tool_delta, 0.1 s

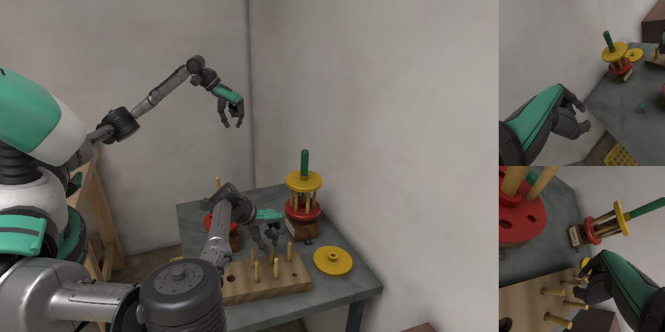R 32 586 626, 27 94 -20, 61 -1 79, 9, tips 15 30 124, 15 64 125, 7 43 74, -10 40 66, -21 39 59. L -72 382 993, 0 100 0, -100 0 8, 9, tips 15 -29 124, 16 -64 126, 7 -43 74, -10 -40 66, -21 -39 60. Base. Camera 687, -2 48 88, 100 4 0

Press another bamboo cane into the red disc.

R506500515500500500494t500504500i500497500m500500500r500500500l501500499 L500500500t500500500i500500500m500500500r500500500l500500500 B500500500
